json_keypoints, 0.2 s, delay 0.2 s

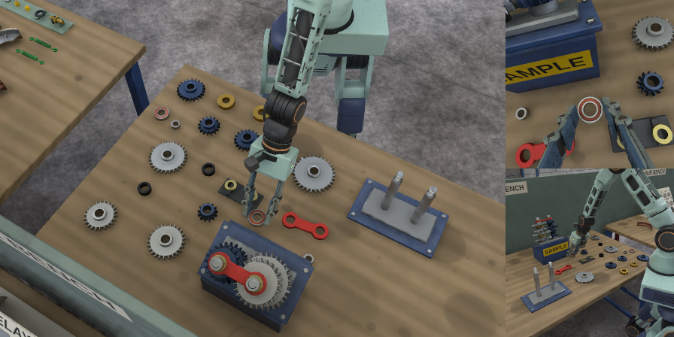R 574 -154 63, 44 -17 -88, -38 -92 -1, 42. Base. Camera 1111 -132 1131, -52 -3 -85, -6 100 0
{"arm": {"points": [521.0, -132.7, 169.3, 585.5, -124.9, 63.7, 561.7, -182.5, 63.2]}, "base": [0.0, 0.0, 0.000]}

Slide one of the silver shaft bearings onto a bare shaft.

{"arm": {"points": [506.0, -50.3, 226.7, 568.7, -48.5, 121.1, 547.4, -96.5, 120.7]}}
